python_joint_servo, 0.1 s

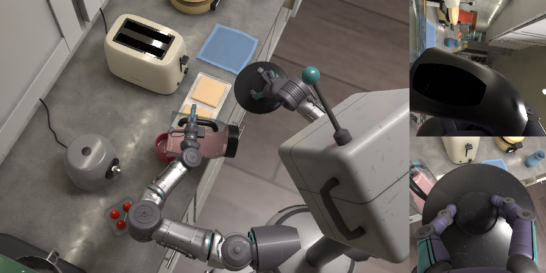R joints 149 -15 38 53 -22 -55 84, 434 70 421, 62 25 -74, 65 -70 30, 41, tips 0 -30 96, 8 20 97, -8 26 96. L joints 94 71 72 114 -26 34 119, 463 240 267, 98 -21 0, 1 6 100, 0, tips 0 -4 89, 8 25 29, -8 26 29. Torso joints 456. Camera -180 317 1519, 40 -7 -92, -11 -99 3
right.servo_j([2.602, -0.258, 0.663, 0.917, -0.386, -0.951, 1.462])
right.gripper.move(0.041)
right.move_thumb(0.000, -0.030, 0.096)
right.move_index(0.008, 0.020, 0.097)
right.move_middle(-0.008, 0.026, 0.096)
left.servo_j([1.648, 1.243, 1.248, 1.993, -0.452, 0.593, 2.072])
left.gripper.move(0.000)
left.move_thumb(0.000, -0.004, 0.089)
left.move_index(0.008, 0.025, 0.029)
left.move_middle(-0.008, 0.026, 0.029)
torso.move(0.456)

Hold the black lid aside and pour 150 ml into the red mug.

right.servo_j([2.606, -0.256, 0.664, 0.924, -0.386, -0.949, 1.463])
right.gripper.move(0.027)
right.move_thumb(0.000, -0.011, 0.092)
right.move_index(0.008, 0.008, 0.093)
right.move_middle(-0.008, 0.007, 0.091)
left.servo_j([1.691, 1.207, 1.194, 2.040, -0.392, 0.665, 1.908])
left.move_thumb(0.000, -0.006, 0.089)
left.move_index(0.008, -0.008, 0.013)
left.move_middle(-0.008, -0.009, 0.013)
